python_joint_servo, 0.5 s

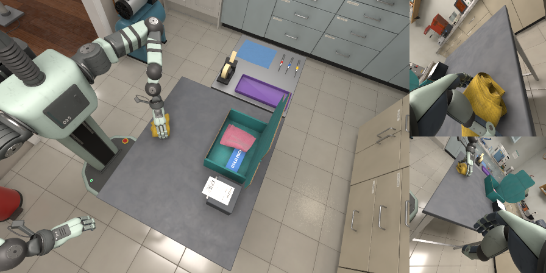R joints 154 72 32 112 52 -34 -108, 422 -299 155, 0 1 -100, 42 91 1, 40, tips 13 13 104, 17 66 105, 3 65 105, -10 66 102. L joints 98 79 67 141 42 17 -84, 355 200 19, 0 0 -100, -72 70 0, 81, tips 13 24 95, 18 -102 95, 3 -105 95, -10 -106 92. Torso joints 714. Base. Camera 758 -142 929, -18 41 -89, 86 50 5
right.servo_j([2.696, 1.256, 0.566, 1.948, 0.906, -0.598, -1.881])
right.gripper.move(0.040)
right.move_thumb(0.013, 0.013, 0.104)
right.move_index(0.017, 0.066, 0.105)
right.move_middle(0.003, 0.065, 0.105)
right.move_ring(-0.010, 0.066, 0.102)
left.servo_j([1.718, 1.385, 1.174, 2.454, 0.733, 0.305, -1.459])
left.gripper.move(0.081)
left.move_thumb(0.013, 0.024, 0.095)
left.move_index(0.018, -0.102, 0.095)
left.move_middle(0.003, -0.105, 0.095)
left.move_ring(-0.010, -0.106, 0.092)
torso.move(0.714)
base.move(0.000, 0.000, 0.000)

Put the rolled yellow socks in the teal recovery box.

left.servo_j([1.708, 1.383, 1.166, 2.449, 0.717, 0.313, -1.473])
left.move_thumb(0.013, 0.019, 0.099)
left.move_index(0.018, -0.096, 0.101)
left.move_middle(0.003, -0.097, 0.101)
left.move_ring(-0.010, -0.096, 0.099)
